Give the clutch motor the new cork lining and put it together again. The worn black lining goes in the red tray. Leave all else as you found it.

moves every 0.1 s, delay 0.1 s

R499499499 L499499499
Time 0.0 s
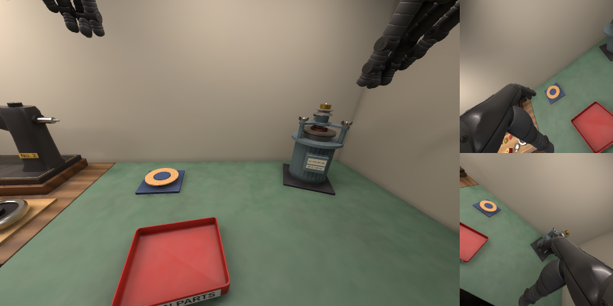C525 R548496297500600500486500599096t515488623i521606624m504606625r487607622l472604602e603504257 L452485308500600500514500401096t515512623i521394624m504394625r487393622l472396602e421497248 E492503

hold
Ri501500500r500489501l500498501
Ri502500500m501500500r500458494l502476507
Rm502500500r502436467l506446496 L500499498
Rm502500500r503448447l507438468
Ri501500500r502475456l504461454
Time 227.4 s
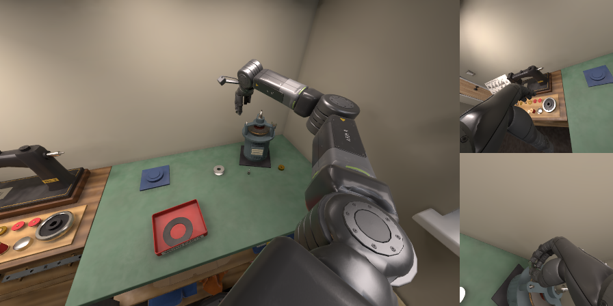C541 R513587431500600500492500600006t515538624i524560625m506556625r490543556l478542551e567552348 L380559300500600500570500428096t515512623i521394624m504394625r487393622l472396602e379531207 E456540

R544493531500505500500
R545504532501506500500
R542514530501506500500
R537520527501505499500
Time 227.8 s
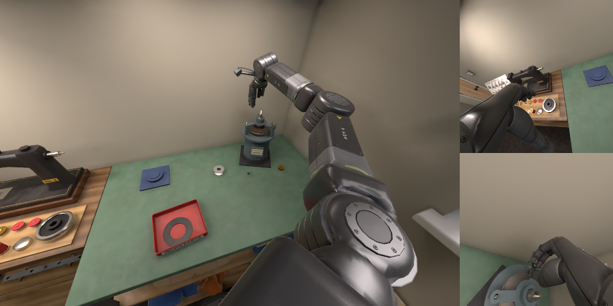C541 R530585444499600499499501600005t515538624i524560625m506556625r490543556l478542551e563550349 L380559300500600500570500428096t515512623i521394624m504394625r487393622l472396602e379531207 E456540

R527521519501504499500
R518518512501503499500
R510510505501502500500
hold
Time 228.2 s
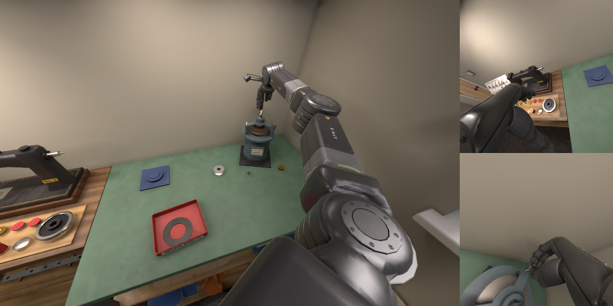C541 R540594452500600499504501600005t515538624i524560625m506555625r490543556l478542551e557552351 L380559300500600500570500428096t515512623i521394624m504394625r487393622l472396602e379531207 E456540

R501499499
hold
hold
hold
R500499497502500500500
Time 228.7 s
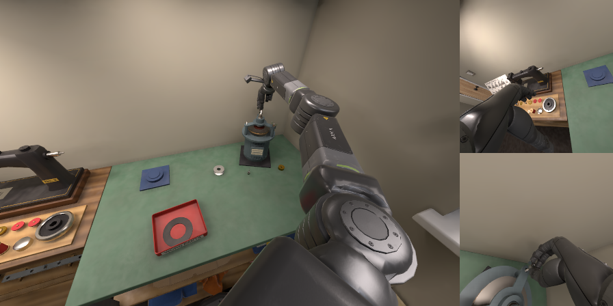C541 R540594452500600500505500600005t515538624i524560625m506555625r490543556l478542551e557553351 L380559300500600500570500428096t515512623i521394624m504394625r487393622l472396602e379531207 E456540

R501500495504500501500t502511496i498492497
R502501494504500501500
R501502496
R500503497
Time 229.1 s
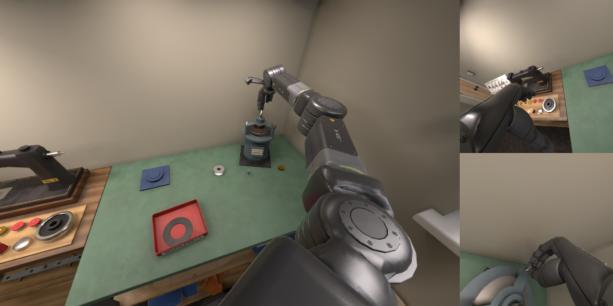C541 R541595452499600504505496600005t515538624i524560625m506555625r490543556l478542551e562554350 L380559300500600500570500428096t515512623i521394624m504394625r487393622l472396602e379531207 E456540

R499504498
R499504498
R500504499
R500503498
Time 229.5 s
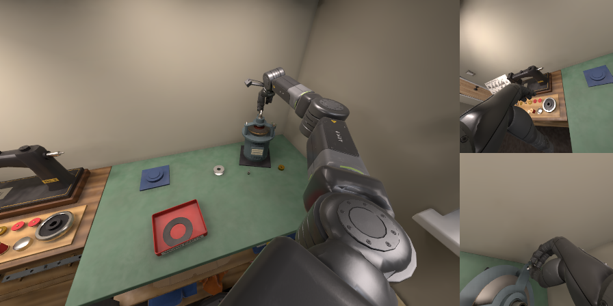C541 R541597451499600504505496600005t515538624i524560625m506555625r490543556l478542551e563555349 L380559300500600500570500428096t515512623i521394624m504394625r487393622l472396602e379532207 E456540

R500503498
R500504498
R500504498
R500503498
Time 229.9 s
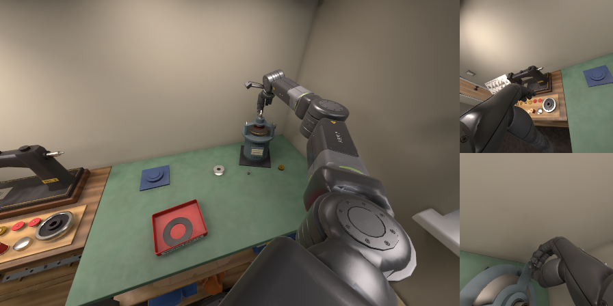C541 R541599451499600504505496600005t515538624i524560625m506555625r490543556l478542551e563556349 L380559300500600500570500428096t515512623i521394624m504394625r487393622l472396602e379531207 E456540

R500500498
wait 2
R500500499500501500500t501505499i499496499m500499500
R500500499500502500500t500501500i500500501m500500501
Rt500499500i500501500m500501500
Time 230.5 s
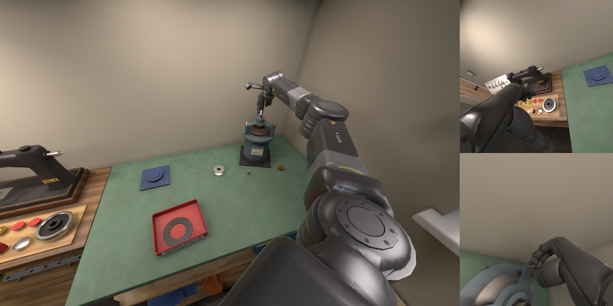C541 R541600452499600504505496600005t515538624i524560625m506555625r490543556l478542551e563556350 L380559300500600500570500428096t515512623i521394624m504394625r487393622l472396602e379531207 E456540

Rt500499500i500502500m500502500
Rt500498499i500502499m500503499
Rt500497500i500503500m500503500
Rt501489500i500508500m500510500r500500503l501498502
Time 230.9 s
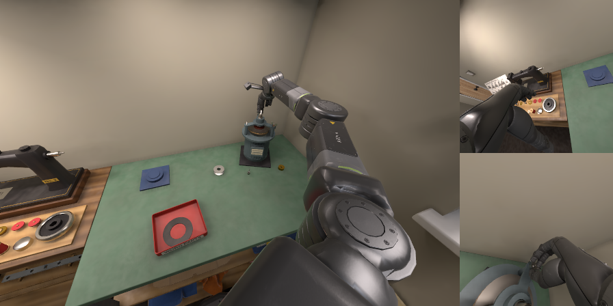C541 R541600452499600504506496600009t514536624i524562625m506557625r490543556l478542551e563556350 L380559300500600500570500428096t515512623i521394624m504394625r487393622l472396602e379531207 E456540

R500496498t501485500i500509500m500512500r500499504l501497503
R500487497t501484500i500506500r500498507l501498505
R500477497500501500500t500491500i500501500
R501468492499504500500t500500501r500500504l500500503
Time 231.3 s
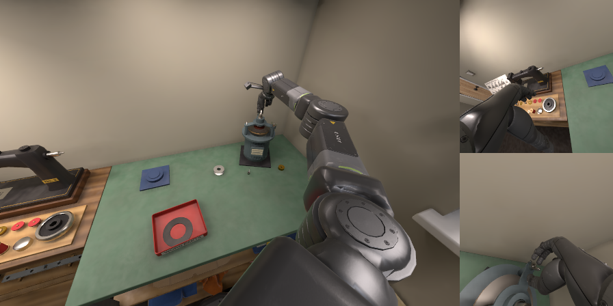C541 R541599451499600504506496600032t515523624i524571625m506569625r490541560l479539554e563555349 L380559300500600500570500428096t515512623i521394624m504394625r487393622l472396602e379531207 E456540

R501463486498507500500i500499500r500500502
R500459475497511499500t500504500m501500500r500500502l500500502
R497460465497515499500
R491472454498517499500r500500502l500500502
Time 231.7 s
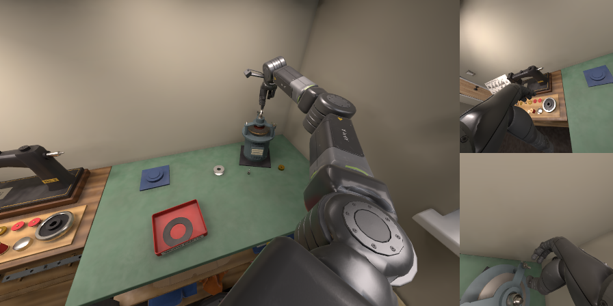C541 R541586447499600502515498599033t515522625i524570625m506570625r490541564l478539557e566551348 L380559300500600500570500428096t515512623i521394624m504394625r487393622l472396602e379531207 E456540

R485487447499517500500r500499501
R481498443499517500500
R480503442499517500500
R481511444499518500500
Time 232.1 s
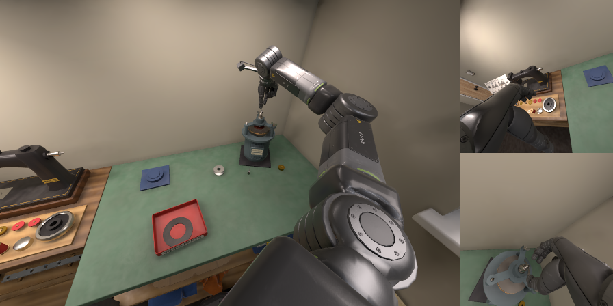C541 R536579428500600501537499593032t515524624i524570625m507570625r490540566l478539559e575551344 L380559300500600500570500428096t515512623i521394624m504394625r487393622l472396602e379531207 E456540

R482520447499518500500
R483531452499519500500
R485540457499519500500e499503501 Le500501500
R486545460499520500500
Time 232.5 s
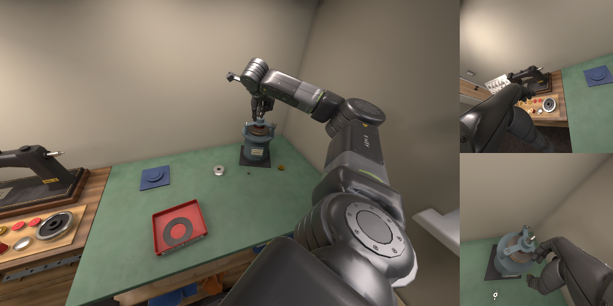C541 R529586408500600501559499581032t515524624i524570625m507570625r490540566l478539559e578553342 L380559300500600500570500428096t515512623i521394624m504394625r487393622l472396602e379531208 E456540

R487547463499520501500
R489548469499520501500
R492549476499520500500
R495547485499521500500
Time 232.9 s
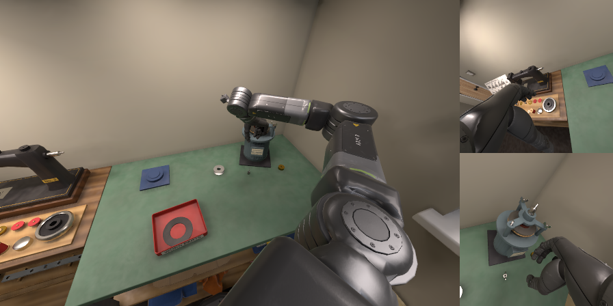C541 R524604394500600501578500562032t515524624i524570625m507570625r490540566l478539559e576555344 L380559300500600500570500428096t515512623i521394624m504394625r487393622l472396602e379531208 E456540

R498546493499521500500
R500546499500521500500
R501546501500521500500
R501543502500520500500
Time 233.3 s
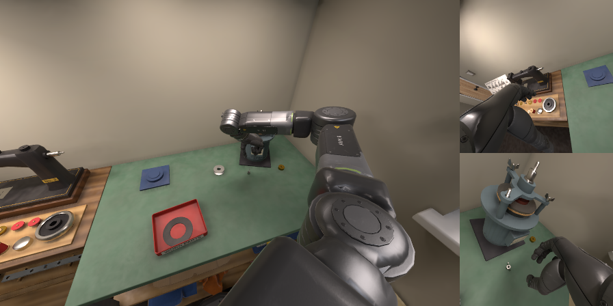C541 R523623390500600500593500537032t515524624i524570625m507570625r490540566l478539559e568560347 L380559300500600500570500428096t515512623i521394624m504394625r487393622l472396602e380531208 E456540

R502541504500520500500
R504543510501517500500e477515506
R506545515501513500500
R506538516500508501500
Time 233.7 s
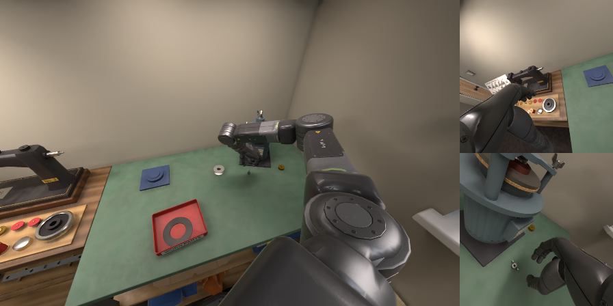C541 R524641393500600500599500511032t515524624i524570625m507570625r490540566l478539559e560566350 L380559300500600500570500428096t515512623i521394624m504394625r487393622l472396602e380531208 E456540

R505528514500506501500
R503515508
hold
hold
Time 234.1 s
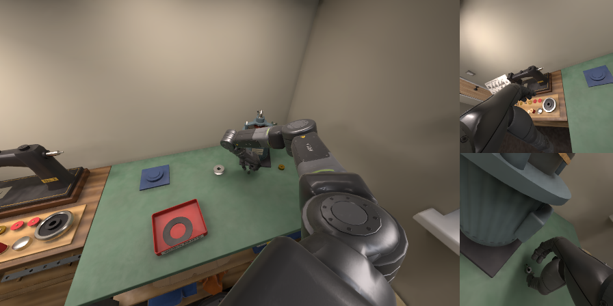C541 R526654398500600500600500502032t515524624i524570625m507570625r490540566l478539559e553571351 L380559300500600500570500428096t515512623i521394624m504394625r487393622l472396602e380531207 E456540

hold
hold
R500502499t500504500i500495500m500496500
R500507498
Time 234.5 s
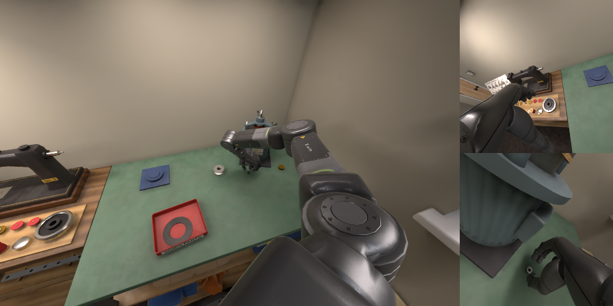C541 R526654398500600500600500502032t515524624i524570625m507570625r490540566l478539559e553571351 L380559300500600500570500428096t515512623i521394624m504394625r487393622l472396602e380531208 E456540

R500510498i500495500m500496500
R500511498t500503500i500495500m500496500
R500509498t500503500i500495500m500496500
R500506498t500503500i500495500m500496500
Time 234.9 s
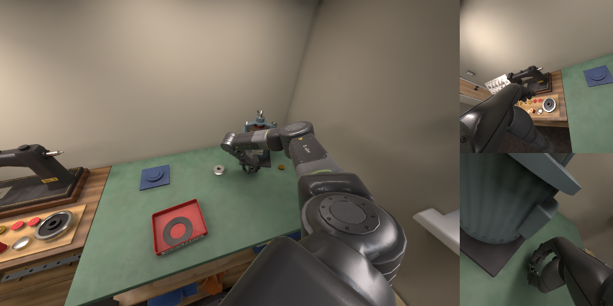C541 R526658398500600500600500502022t515528624i524564625m507565625r490540566l478539559e552573351 L380559300500600500570500428096t515512623i521394624m504394625r487393622l472396602e380531207 E456540

R500503499t499503500i500495500m500496500
Rt499503500i500495500m500496500
Rt500504500i500495500m500496500
R499500499500500500500t500504500i500494500m500496500
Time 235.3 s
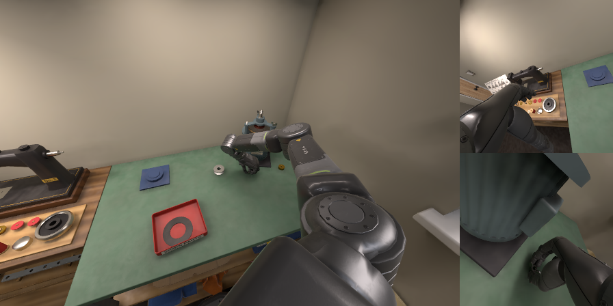C541 R526660398500600500600500502013t515531624i524558626m507560625r490540566l478539559e551574351 L380559300500600500570500428096t515512623i521394624m504394625r487393622l472396602e380531208 E456540

Rt500504500i500494499m500496500
Rt500499500i500499499m500495500
Rm500495500
Rt501506499i499496499m499499499
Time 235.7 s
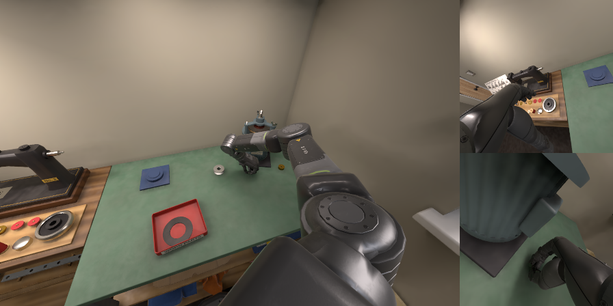C541 R526659398500600500600500502008t514532625i524555626m507556625r490540566l478539559e551574351 L380559300500600500570500428096t515512623i521394624m504394625r487393622l472396602e380531208 E456540

Rt502512497i498493498m499498498r500501498l501501498
R499498498t502516495i498491497m499497497r500500497
R500491498l501501497
R499483497500499500500t502514496i498491497m500495498r500500497
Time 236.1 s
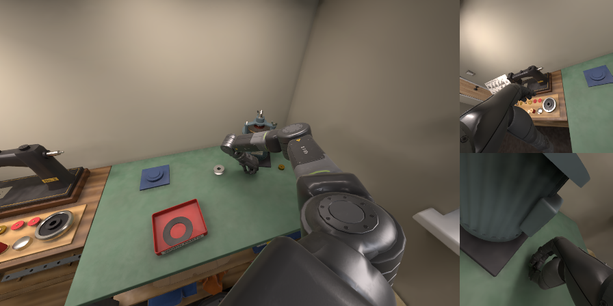C541 R526659398500600500600500502007t514534624i524555626m506555625r490540564l479540558e551574351 L380559300500600500570500428096t515512623i521394624m504394625r487393622l472396602e380531208 E456540

R498478494500495500500t502513496r500500497l500500498
R497478489500489500500l500500498
R496476486500484500500r500500497l500500498
R496472484500482500500
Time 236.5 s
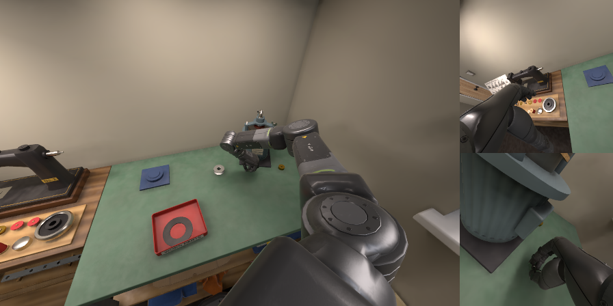C541 R525653396500600500600500509006t514534624i524555626m506556625r491540561l479540555e555570350 L380559300500600500570500428096t515512623i521394624m504394625r487393622l472396602e380531207 E456540

R495468484500481500500r500501497l500501498
R495466486500480500500
R496469489500480500500
R498473493500480500500r499501498l500501498
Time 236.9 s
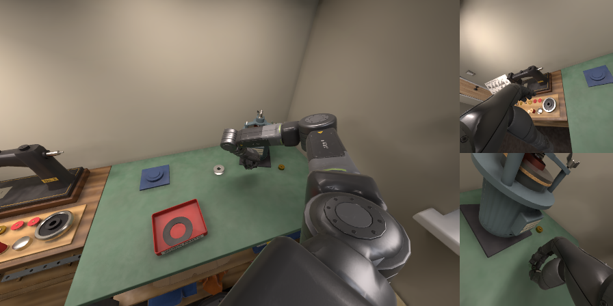C541 R523641391500600500594500534006t514534624i524555626m506556625r491541558l479541553e564564349 L380559300500600500570500428096t515512623i521394624m504394625r487393622l472396602e380531208 E456540

R499474497500480500500
R500473499500480500500
R501471500500480500500
R501470500500480500500t503513496r500502499
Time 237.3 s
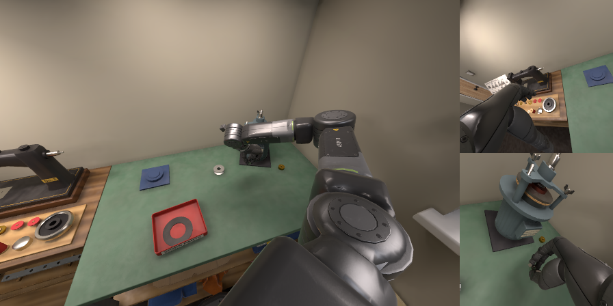C541 R523631389500600500581500559006t514534624i524555626m506556625r490542556l478542551e572561346 L380559300500600500570500428096t515512623i521394624m504394625r487393622l472396602e380531208 E456540

R501470500500480500500
R500469500501480500500
R500470500501480500500
R500470501500480500500
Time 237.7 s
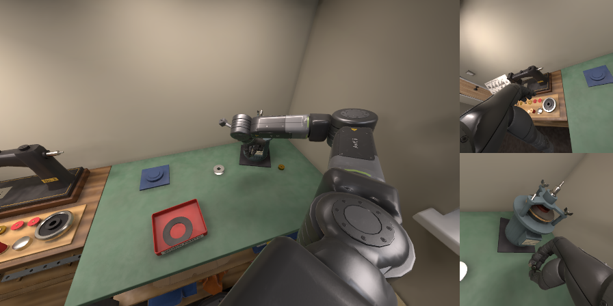C541 R523620390500600500562500579006t514534624i524555626m506555625r490543555l478542551e580558341 L380559300500600500570500428096t515512623i521394624m504394625r487393622l472396602e379531208 E456540

R501471502500480500500
R501473503500480500500
R500475505500480500500
R499476509500480500500
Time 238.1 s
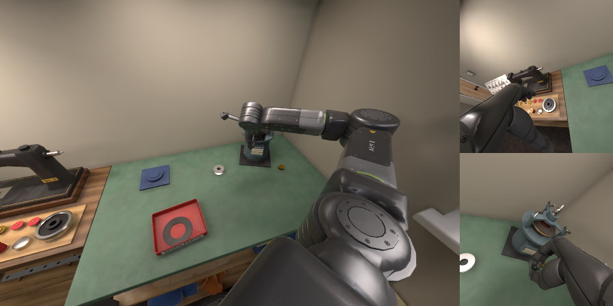C541 R523609391500600500538500593006t514534624i524555626m506555625r490543555l478542551e587556337 L380559300500600500570500428096t515512623i521394624m504394625r487393622l472396602e379531208 E456540

R497473518500480500500
R496468530500480500500
R493469541500480500500
R492472547501480500500
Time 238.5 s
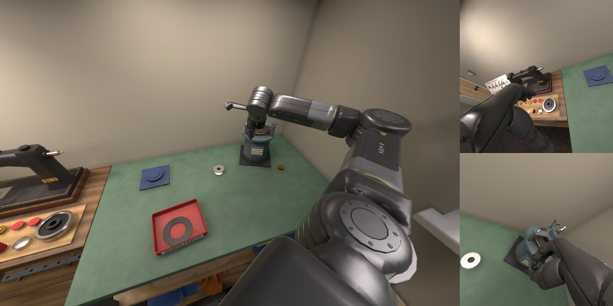C541 R522598399500600500511500599006t514534624i524555626m506555625r490543555l478542551e589555335 L380559300500600500570500428096t515512623i521394624m504394625r487393622l472396602e379531208 E456540

R493477547501482500500
R494481542501483500500e480492514 Le500500501
R497491533501487500500
R500501523501491500500
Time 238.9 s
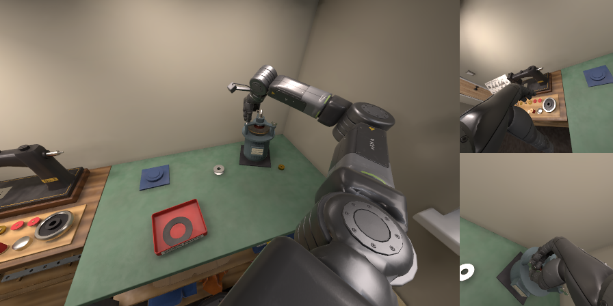C541 R520589417500600499486501599006t514534624i524555626m506555625r490543555l478542551e582553340 L380559300500600500570500428096t515512623i521394624m504394625r487393622l472396602e379531207 E456540

R503511516500494500500
R504514512500495500500
R504510507501496500500
hold
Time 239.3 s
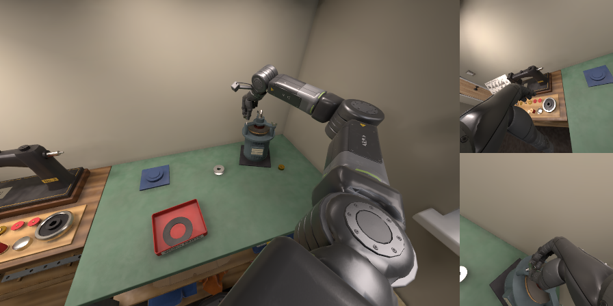C541 R520593425500600499475501597006t514534624i524555626m506555625r490543555l478542551e578553343 L380559300500600500570500428096t515512623i521394624m504394625r487393622l472396602e379532207 E456540

hold
hold
hold
R499499498
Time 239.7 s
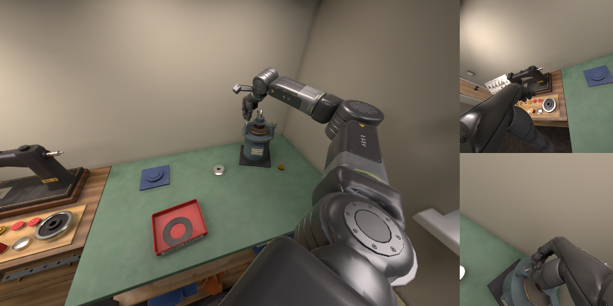C541 R521594426500600500474500597006t514534624i524555626m506555625r490543555l478542551e578553342 L380559300500600500570500428096t515512623i521394624m504394625r487393622l472396602e379532207 E456540

R499500499
R499501499
R499502499
R500503498
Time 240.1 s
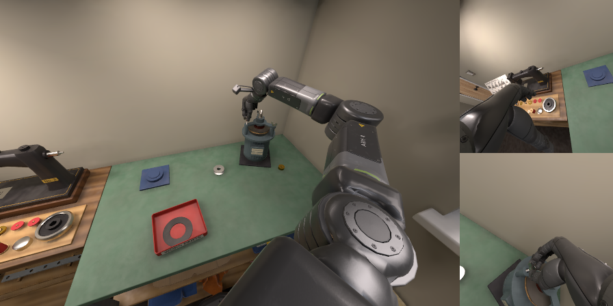C541 R520594426500600500474500597006t514534624i524555626m506555625r490543555l478542551e578553342 L380559300500600500570500428096t515512623i521394624m504394625r487393622l472396602e379532207 E456540

R500504498
R500504498
R500504498
R500503498
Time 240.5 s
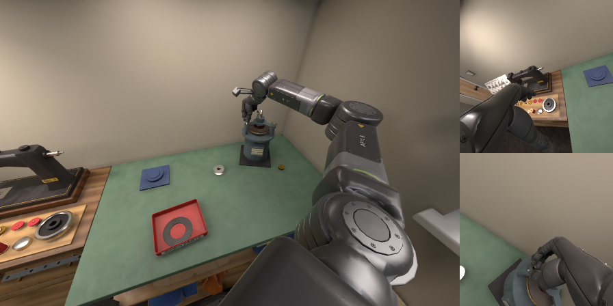C541 R520596426500600500474500597006t514534624i524555626m506555625r490543555l478542551e578554342 L380559300500600500570500428096t515512623i521394624m504394625r487393622l472396602e379532207 E456540

R500503498
R500503499
R500503499
R500502499t502508498i498492497m500497498
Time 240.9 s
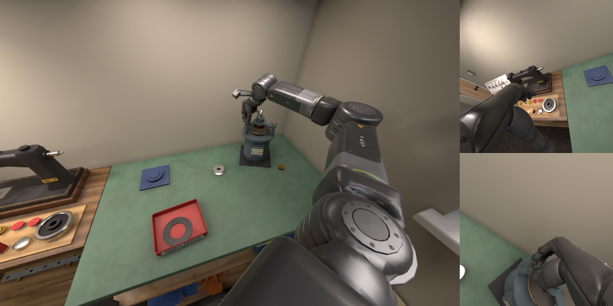C541 R520598426500600500474500597006t514534624i524555626m506555625r490543555l478542551e578554342 L380559300500600500570500428096t515512623i521394624m504394625r487393622l472396602e379532207 E456540

R500501498t502509498m500496498
Rm500497498
hold
Rt503511497
Rt502509498i499494498
R500499498500501500500t501503499i499498499m500499499
R500499498500502500500t500499500i500501500m500501500
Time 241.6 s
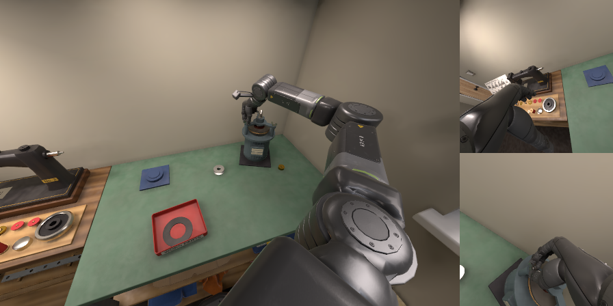C541 R520599426500600500474500597007t514533625i524554626m507556624r490543555l478542551e578554342 L380559300500600500570500428096t515512623i521394624m504394625r487393622l472396602e379532207 E456540

Rt500498500i500501500m500501500
Rt500498500i500502500m500502500
Rt500497500i500502500m500502500
Rt500495500i500507500m500506500r500499501l500499501
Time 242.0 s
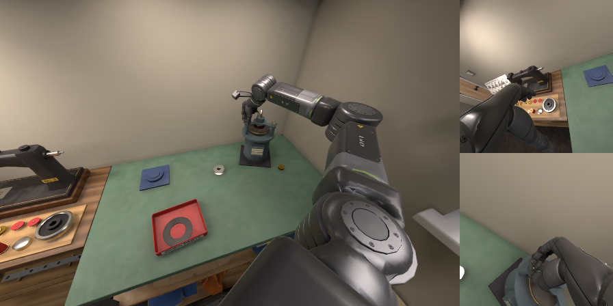C541 R520599426500600500476500597012t514531625i524557626m507558625r490543555l478542551e578554342 L380559300500600500570500428096t515512623i521394624m504394625r487393622l472396602e379532207 E456540

Rt501491500i499514500m500511501r500499502
R500496499t501494500i499511500r500499505l501498505
R500489499t501497500r500497505l500499503
R499481499500501500500r500498506l501499506
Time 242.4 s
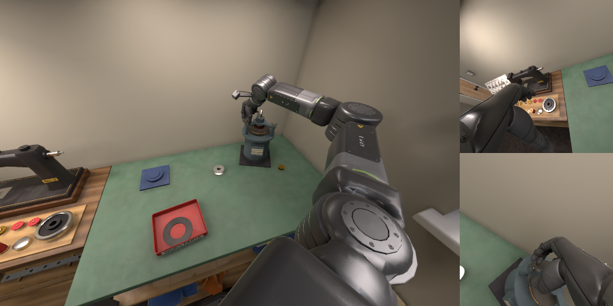C541 R520599426500600500476500597030t515524625i523569626m507568625r490542559l478540554e578554342 L380559300500600500570500428096t515512623i521394624m504394625r487393622l472396602e379532207 E456540

R499479498500506500500r500500504
R500483498500511500500r500501503l501499504
R500485498500516500500r500500502l500500502
R500485499500518500500r500500502
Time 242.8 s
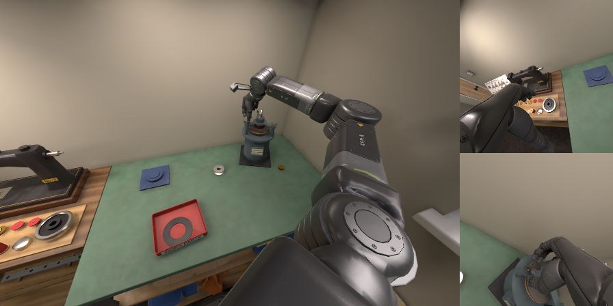C541 R520592426500600500486500599030t515524625i523569626m507569626r490541564l479539559e577553343 L380559300500600500570500428096t515512623i521394624m504394625r487393622l472396602e379532208 E456540

R500484499500519500500
R500485498500519499500r500500501
R500484498500520499500
R500484498500520500500
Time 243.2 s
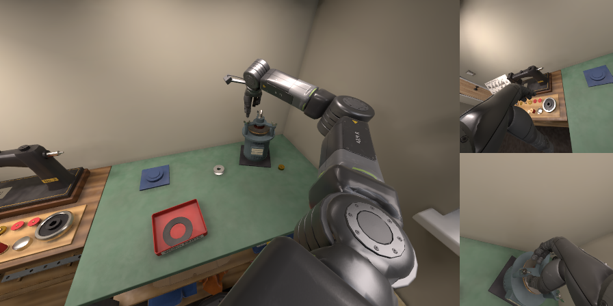C541 R520587426500600500512500599030t515524625i523569626m507569626r490541566l478539559e573552345 L380559300500600500570500428096t515512623i521394624m504394625r487393622l472396602e379532207 E456540

R500484498500519500500
R501486498500517500500
R500492499501514500500
R500499499500510500500
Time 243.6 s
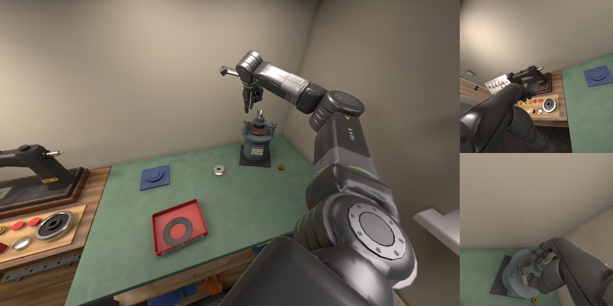C541 R521582426500600500536500593030t515524625i523569626m507569626r490540566l478539559e568550347 L380559300500600500570500428096t515512623i521394624m504394625r487393622l472396602e379532207 E456540

R500502498500505499500
hold
hold
R500498498500500500500
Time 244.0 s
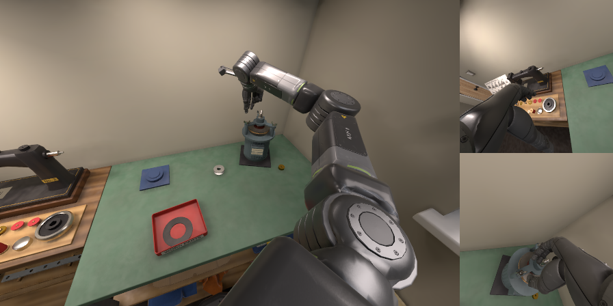C541 R521582426500600500542500591030t515524625i523569626m507569626r490540566l478539559e566549348 L380559300500600500570500428096t515512623i521394624m504394625r487393622l472396602e379532207 E456540

hold
R500498499t505502500i501504500m500501500
Rt528514497i502518500m500512503r500499505l500500501
Rt547534485i503550490m500534503r498509534l500500516
Rt547552469i502560479m499565490r493551554l493521540
Rt522561457i501552473m498564480r493595533l481564537
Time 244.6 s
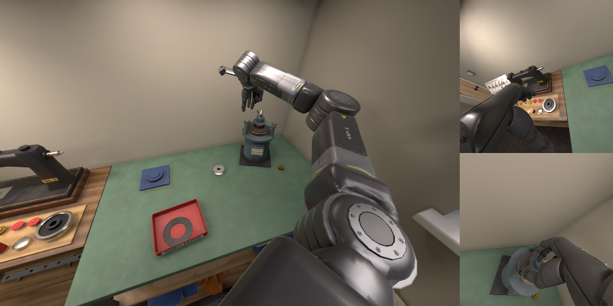C541 R521582426500600500542500591035t541536622i525590626m507582629r490539575l479539563e566549348 L380559300500600500570500428096t515512623i521394624m504394625r487393622l472396602e379532207 E456540

Rt497551461m498548475r494595498l479577513
Rt487530477r498559476l486562488
Rt492510493i499499501m499507494l496522488
Rt496494506i493477519m499479514r500496503l501506495
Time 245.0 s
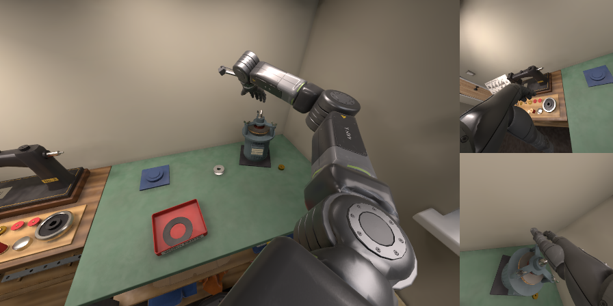C541 R521582426500600500542500591030t563600575i526641600m505650606r482639603l459613595e566549348 L380559300500600500570500428096t515512623i521394624m504394625r487393622l472396602e379532207 E456540

Rt493479513i490444529m499430519r502455521l503481511
Rt483465512i493420522m501401487r506411505l512441508
Rt471456502i497430508m502419458r507410466l517424481
Rt472462494m503460455r505442450l514444461
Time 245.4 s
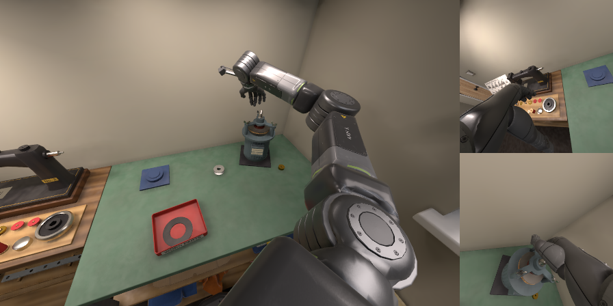C541 R521582426500600500542500591000t551584588i517591628m503583623r485597620l464596602e566549348 L380559300500600500570500428096t515512623i521394624m504394625r487393622l472396602e379532207 E456540

Rt480477493r502482463l509478461
Rt490490496i500496499m500498493
Rt495498497i500498499m500500495r500500494l501499493
R500501496502500500500t498499498
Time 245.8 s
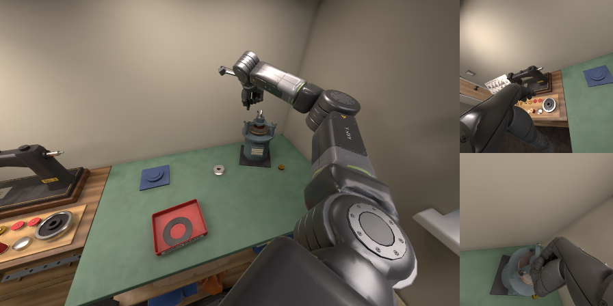C541 R521582426500600500542500591000t525546584i517550625m506543578r490540570l477539562e566549348 L380559300500600500570500428096t515512623i521394624m504394625r487393622l472396602e379532207 E456540

R499505491505500500500t498498499
R498511487508500500500t498498498i500499500
R499518486511501500500i500500501
R499523487512501500500
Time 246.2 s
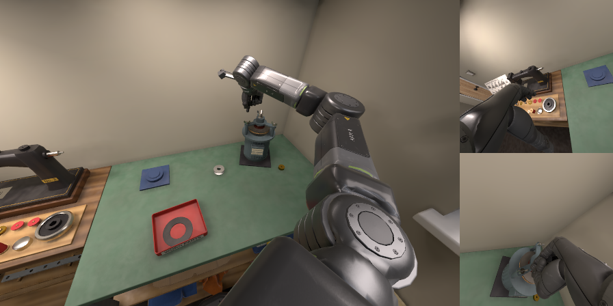C541 R520585424500600506542495590000t522544581i517548624m506544575r490540566l478538559e569551347 L380559300500600500570500428096t515512623i521394624m504394625r487393622l472396602e380532207 E456540

R499523490512500500500
R499519494509500500500
R500516497
R499514498502500499500
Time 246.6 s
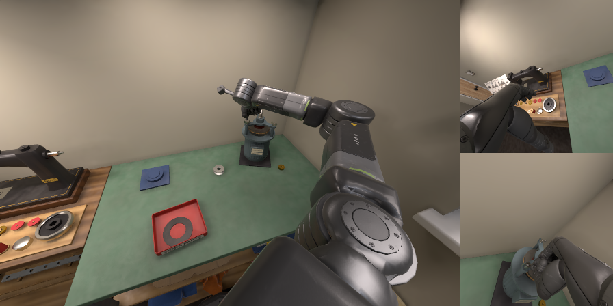C541 R520594421500598521543481588000t521544580i517547624m506544575r490540566l478538559e575554344 L380559300500600500570500428096t515512623i521394624m504394625r487393622l472396602e379532208 E456540

R500512499
R499509501500500500500e498498502
R497504505
R495499508
